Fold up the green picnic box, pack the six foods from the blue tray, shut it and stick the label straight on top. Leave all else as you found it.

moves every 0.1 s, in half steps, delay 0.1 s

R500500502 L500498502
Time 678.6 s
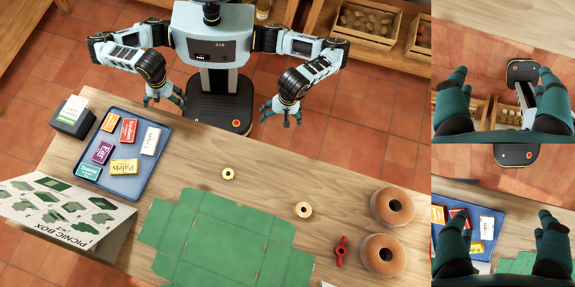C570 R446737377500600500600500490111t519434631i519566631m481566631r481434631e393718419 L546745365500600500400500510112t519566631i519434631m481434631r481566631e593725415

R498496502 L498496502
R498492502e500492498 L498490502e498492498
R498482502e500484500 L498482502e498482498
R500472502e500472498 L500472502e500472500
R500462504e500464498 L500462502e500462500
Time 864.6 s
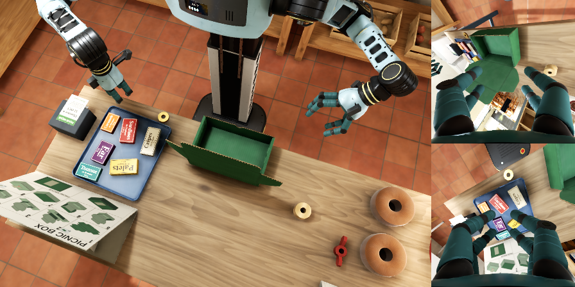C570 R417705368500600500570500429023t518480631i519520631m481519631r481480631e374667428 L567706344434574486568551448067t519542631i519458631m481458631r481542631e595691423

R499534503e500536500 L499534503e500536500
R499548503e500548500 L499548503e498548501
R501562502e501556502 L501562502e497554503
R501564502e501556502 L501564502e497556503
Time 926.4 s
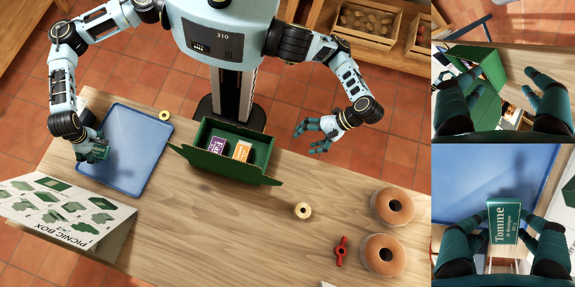C570 R388749339500600499484499401047t518470631i519533631m481532631r481469631e375697414 L567748344434574487568551448067t519542631i519458631m481458631r481542631e595733423

R673490563502420499500e506500483
R673490563502420499500
R673490563504422499500
R672490555504422499500
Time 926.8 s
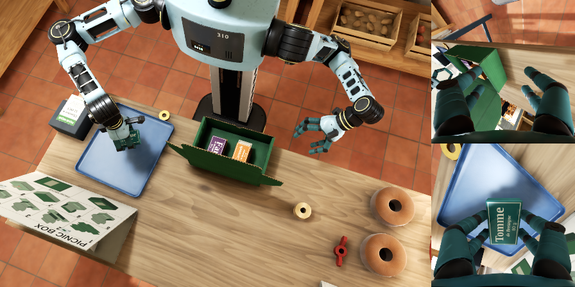C570 R416747348499600499528499404047t518470631i519533631m481532631r481469631e375697413 L567748344434574487568551448067t519542631i519458631m481458631r481542631e595733423

R674492542503424497500
R670492522501430497500
R668494497501436497500
R662496478501442497500
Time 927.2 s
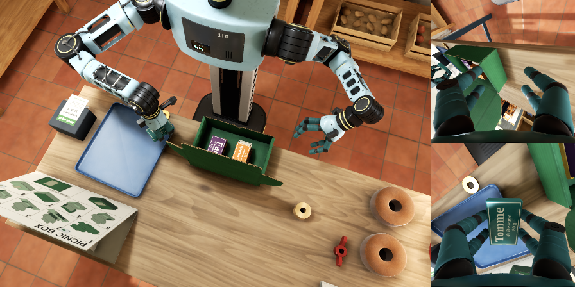C570 R444745355499600500566500425047t519470631i519533631m481532631r481469631e383699399 L567748344434574486568551448067t519542631i519458631m481458631r481542631e595733422

R657496463501448497500e620494393
R654496455499450498500
R651498452499452498500
R630518460499458498500
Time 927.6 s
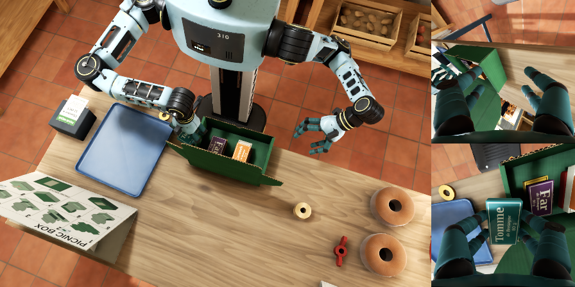C570 R471745350499600501586501448047t518470631i519533631m481532631r481469631e402699381 L567748343434574486568551448067t519542631i519458631m481458631r481542631e595733422

R594550471497470497500
R556572483497482497500
R525574493
R509556501
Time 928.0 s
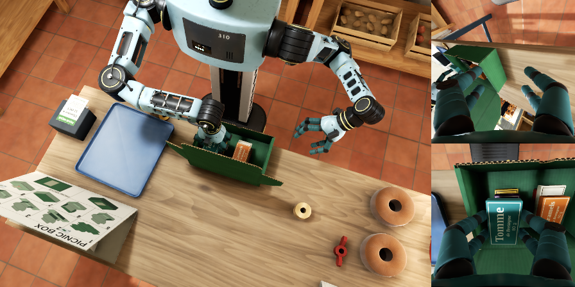C570 R488751344499600501594501466047t518470631i519533631m481532631r481469631e418701374 L567748343434574486568551448067t519542631i519458631m481458631r481542631e595733423

R501532504
hold
hold
hold
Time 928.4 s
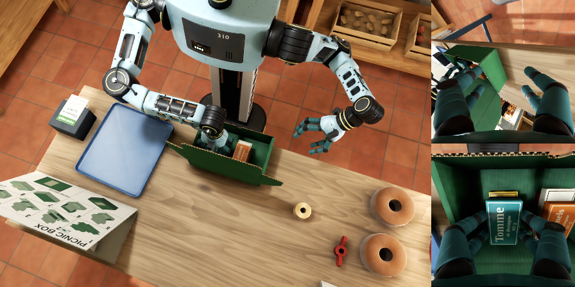C570 R490758343500600500595500467047t518470631i519533631m481532631r481469631e419704374 L567748344434574486568551448067t519542631i519458631m481458631r481542631e595733423

R499500503
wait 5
R499500503t500505500i500492499m500492499r500507499
Rt500499500i500499500m500499500r500499500
Rt500498500i500502500m500502500r500498500
Rt500496500i500504500m500504500r500496500
Rt500490500i500510500m500510500r500491500
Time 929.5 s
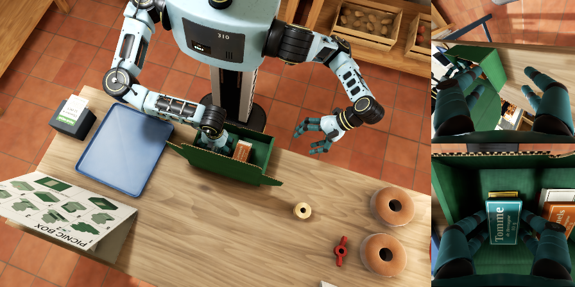C570 R490759343500600500595500467050t518468631i519535631m481534631r481467631e419705374 L567748344434574486568551448067t519542631i519458631m481458631r481542631e595733422

Rr500491500
Rt500494500i500504500m500505500r500494500
hold
R499484503
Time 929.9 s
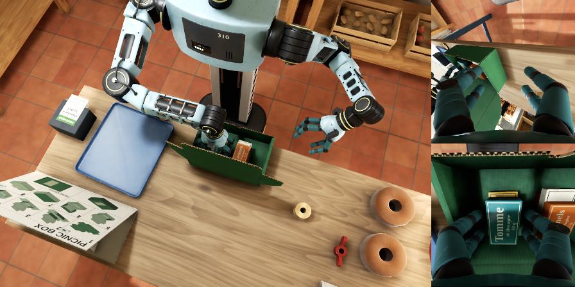C570 R490759343500600500595500467067t518459631i519542631m481542631r481459631e419704374 L567748344434574486568551448067t519542631i519458631m481458631r481542631e595733422

R499458503
R495432504499510498500
R489416511497526499500
R481424518495548498500e474468504
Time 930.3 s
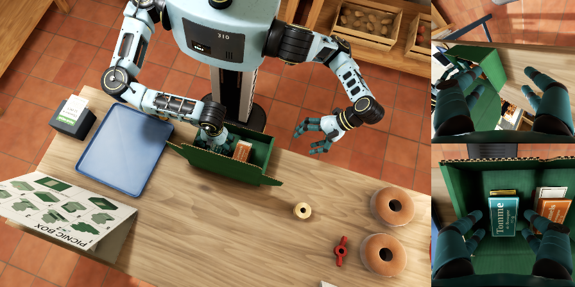C570 R489752344501600500594499465067t518459631i519542631m481542631r481459631e419702374 L567748343434574486568551448067t519542631i519458631m481458631r481542631e595733422

R473444525494568496500
R470464528493582494500
R469476531493588492500
R469478531491590493500
